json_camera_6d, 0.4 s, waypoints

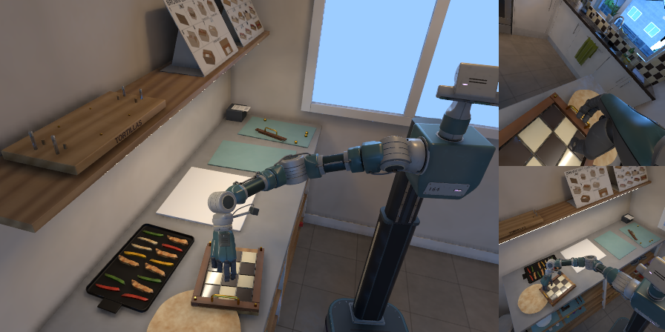R -65 334 1133, -4 85 53, 12 53 -84, 35, tips 15 22 124, 24 72 126, 6 72 125, -10 40 66, -22 39 59. Base. Camera 1009, 3 -84 -53
{"arm": {"position": [-0.065, 0.334, 1.133], "rotation": [0.992, -0.034, 0.123, 0.123, 0.527, -0.841], "gripper": 0.035, "thumb": [0.015, 0.022, 0.124], "index": [0.024, 0.072, 0.126], "middle": [0.006, 0.072, 0.125], "ring": [-0.010, 0.040, 0.066], "little": [-0.022, 0.039, 0.059]}, "base": [0.000, 0.000, 0.000]}

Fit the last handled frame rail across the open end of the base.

{"arm": {"position": [-0.062, 0.314, 1.157], "rotation": [0.989, -0.049, 0.143, 0.147, 0.527, -0.837], "gripper": 0.035, "thumb": [0.015, 0.021, 0.124], "index": [0.024, 0.072, 0.125], "middle": [0.007, 0.071, 0.125], "ring": [-0.010, 0.040, 0.066], "little": [-0.021, 0.039, 0.059]}, "base": [0.000, 0.000, 0.000]}
